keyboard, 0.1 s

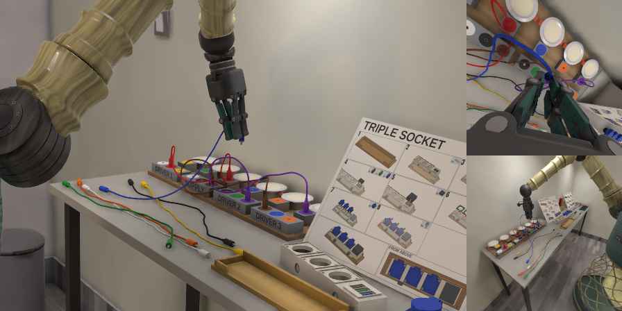R 22 385 1834, 24 97 -9, 79 -25 -56, 12. Camera 1422, 1 24 97, 100 -4 0

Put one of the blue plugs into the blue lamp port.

> d4 f13 w8 i3 e2 l1 x12
